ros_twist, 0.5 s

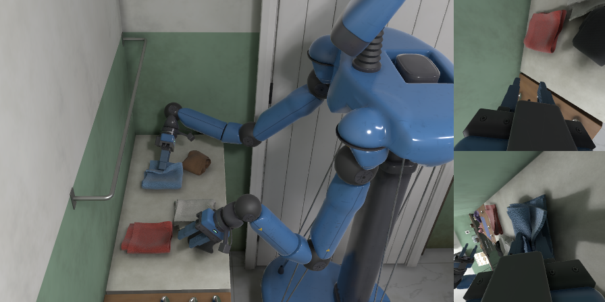R 644 -238 821, 18 74 -65, -1 -66 -75, 26. L 534 227 936, 76 -9 -64, -64 0 -77, 39. Base. Camera 475 1187 2014, -4 -79 -62, -100 4 2

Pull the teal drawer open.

right_twist: {linear: {x: 0.004, y: -0.045, z: 0.002}, angular: {x: -0.17, y: -0.01, z: 0.00}}
right_gripper: {position: 0.026}
left_twist: {linear: {x: 0.000, y: 0.000, z: 0.000}, angular: {x: 0.00, y: 0.00, z: 0.00}}
left_gripper: {position: 0.039}
cmd_vel: {linear: {x: 0.000, y: 0.000}, angular: {z: 0.000}}
